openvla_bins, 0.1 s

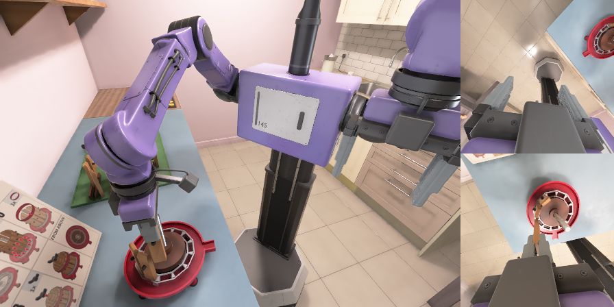R -158 158 418, -2 83 56, -23 -55 80, 10. L 219 39 310, -2 83 56, -81 -34 48, 94. Base. Camera 1468, 2 -83 -56

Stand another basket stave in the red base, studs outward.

128 137 135 128 128 128 1 128 128 128 128 128 128 255 128 128 128
